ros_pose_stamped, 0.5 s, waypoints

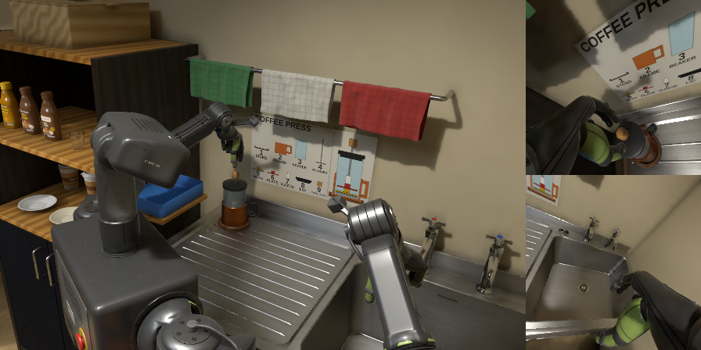R 450 -241 296, 3 7 -100, 100 -3 3, 74, tips 15 1 124, 23 89 126, 6 92 125, -10 40 66, -21 39 60. L 597 540 258, 8 -4 -100, -70 -71 -3, 36, tips 15 -21 124, 24 -71 126, 7 -72 126, -10 -40 66, -21 -39 60. Base. Camera -174 -671 832, 54 74 -40, 82 -57 4
right_pose: {position: {x: 0.4505, y: -0.2411, z: 0.2956}, orientation: {x: -0.716, y: -0.697, z: -0.037, w: 0.016}}
right_gripper: {position: 0.0742}
right_thumb: {thumb_x: 0.0153, thumb_y: 0.0015, thumb_z: 0.1244}
right_index: {index_x: 0.0235, index_y: 0.0891, index_z: 0.1257}
right_middle: {middle_x: 0.0061, middle_y: 0.0923, middle_z: 0.1253}
right_ring: {ring_x: -0.0102, ring_y: 0.0397, ring_z: 0.0659}
right_little: {little_x: -0.0215, little_y: 0.0389, little_z: 0.0598}
left_pose: {position: {x: 0.5968, y: 0.5400, z: 0.2579}, orientation: {x: 0.924, y: -0.381, z: 0.042, w: 0.002}}
left_gripper: {position: 0.0357}
left_thumb: {thumb_x: 0.0149, thumb_y: -0.0210, thumb_z: 0.1244}
left_index: {index_x: 0.0236, index_y: -0.0713, index_z: 0.1257}
left_middle: {middle_x: 0.0066, middle_y: -0.0721, middle_z: 0.1256}
left_ring: {ring_x: -0.0097, ring_y: -0.0399, ring_z: 0.0660}
left_little: {little_x: -0.0214, little_y: -0.0387, little_z: 0.0598}
base: {forward: 0.0000, left: 0.0000, turn_left: 0.000}

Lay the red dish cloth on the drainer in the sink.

right_pose: {position: {x: 0.4929, y: -0.2393, z: 0.3226}, orientation: {x: -0.733, y: -0.655, z: -0.169, w: 0.075}}
right_gripper: {position: 0.0334}
right_thumb: {thumb_x: 0.0152, thumb_y: 0.0235, thumb_z: 0.1244}
right_index: {index_x: 0.0238, index_y: 0.0726, index_z: 0.1257}
right_middle: {middle_x: 0.0061, middle_y: 0.0693, middle_z: 0.1254}
right_ring: {ring_x: -0.0103, ring_y: 0.0397, ring_z: 0.0657}
right_little: {little_x: -0.0207, little_y: 0.0386, little_z: 0.0601}
left_pose: {position: {x: 0.5717, y: 0.4833, z: 0.2865}, orientation: {x: 0.920, y: -0.344, z: 0.185, w: 0.017}}
left_gripper: {position: 0.0190}
left_thumb: {thumb_x: 0.0161, thumb_y: -0.0328, thumb_z: 0.1219}
left_index: {index_x: 0.0236, index_y: -0.0636, index_z: 0.1242}
left_middle: {middle_x: 0.0065, middle_y: -0.0642, middle_z: 0.1231}
left_ring: {ring_x: -0.0099, ring_y: -0.0409, ring_z: 0.0636}
left_little: {little_x: -0.0213, little_y: -0.0398, little_z: 0.0573}
